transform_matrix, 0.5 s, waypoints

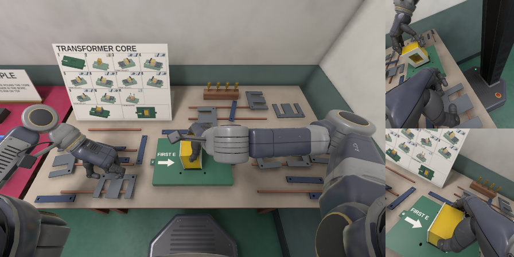R 358 5 120, -7 27 -96, 100 5 -5, 76, tips 15 6 125, 21 98 126, 4 95 125, -13 94 122, -28 93 108. L 268 264 83, -33 1 -94, 3 100 0, 28, tips 16 -18 107, 16 -77 108, 6 -44 74, -10 -40 66, -21 -39 60. Base. Head 0 55. Camera 105 1 592, 57 0 -82, 0 -100 0
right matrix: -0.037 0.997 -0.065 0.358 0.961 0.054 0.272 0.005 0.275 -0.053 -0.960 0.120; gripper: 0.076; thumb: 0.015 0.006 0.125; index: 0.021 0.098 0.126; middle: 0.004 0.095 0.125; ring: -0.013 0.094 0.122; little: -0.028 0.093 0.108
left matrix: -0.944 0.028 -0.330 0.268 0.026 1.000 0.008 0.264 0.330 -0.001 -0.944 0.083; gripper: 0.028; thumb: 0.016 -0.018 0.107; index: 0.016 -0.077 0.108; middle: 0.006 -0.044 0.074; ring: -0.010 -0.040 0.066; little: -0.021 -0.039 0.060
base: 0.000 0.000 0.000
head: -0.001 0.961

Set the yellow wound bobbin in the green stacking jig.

right matrix: -0.051 0.996 -0.080 0.358 0.955 0.072 0.287 0.003 0.291 -0.061 -0.955 0.113; gripper: 0.061; thumb: 0.016 0.032 0.122; index: 0.021 0.089 0.127; middle: 0.005 0.085 0.125; ring: -0.013 0.091 0.122
left matrix: -0.944 0.028 -0.329 0.268 0.026 1.000 0.008 0.264 0.329 -0.001 -0.944 0.083; thumb: 0.016 -0.017 0.107; middle: 0.006 -0.044 0.073; ring: -0.009 -0.040 0.066
